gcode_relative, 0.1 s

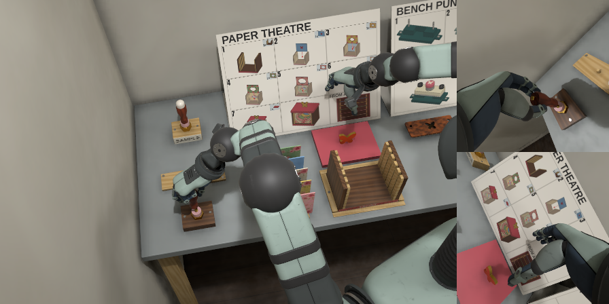R 530 -183 954, 0 0 -100, 100 0 0, 81, tips 13 -10 103, 18 89 104, 3 90 105, -11 90 102. L 513 258 917, 0 1 -100, -27 -96 0, 20, tips 13 -22 104, 21 -55 105, 6 -53 105, -9 -36 47. Base. Camera -28 397 1856, 52 -24 -82, -51 -86 -8

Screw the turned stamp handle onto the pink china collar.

T2 G91 G1 X-0.6 Y-0.7 Z-1.8 A0.0 B0.0 C0.0 S4.5
